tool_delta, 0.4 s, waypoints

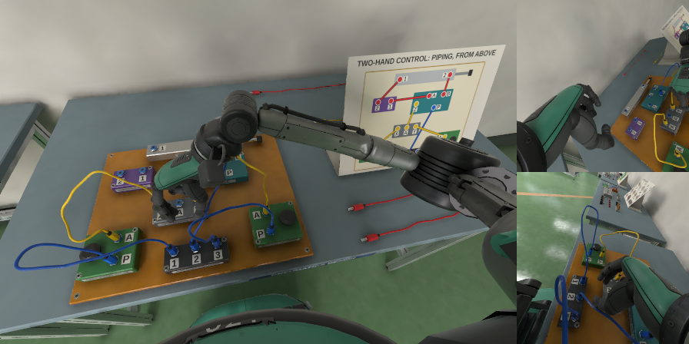R -131 385 178, -2 96 -29, -100 0 7, 32, tips 15 23 124, 23 70 126, 6 70 125, -10 40 66, -21 39 60. L -387 181 240, 25 95 18, -34 26 -91, 25, tips 17 -19 107, 16 -74 107, 6 -44 74, -10 -40 66, -21 -39 60. Base. Head -11 49. Camera 1315, 2 81 58, 100 -2 0

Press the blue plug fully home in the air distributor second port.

R503489522500500500499t500500500i501500500m500500500r500500500l500500500 L500500500500500500501t500500500i500499500m500500500l500500500
